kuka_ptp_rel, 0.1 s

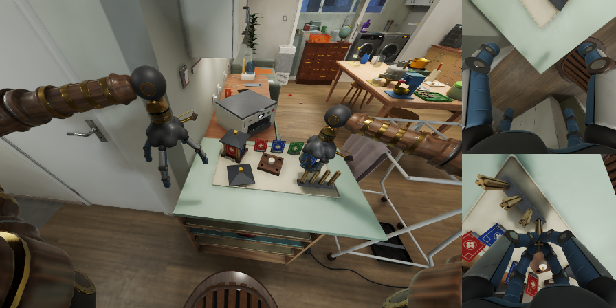R joints 65 88 -92 111 87 -88 -44, 630 -362 149, 0 0 -100, 1 100 0, 9, tips 0 -14 178, 14 0 178, 0 15 178, -14 0 178. L joints 60 98 -76 129 105 -95 160, 515 231 297, 0 0 -100, 0 -100 0, 195, tips 0 110 179, 110 0 179, 0 -110 179, -110 0 179. Torso joints 263. Base. Camera 118 3 730, 71 3 -71, 5 -100 0

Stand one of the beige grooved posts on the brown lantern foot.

R: PTP_REL {A1 -1.31, A2 0.77, A3 0.64, A4 -0.99, A5 0.94, A6 -0.34, A7 0.98}
R: GRIP(0.0)
L: PTP_REL {A1 0.00, A2 0.08, A3 0.07, A4 -0.10, A5 0.11, A6 -0.02, A7 -0.07}
SET_torso({t1 -1.1})
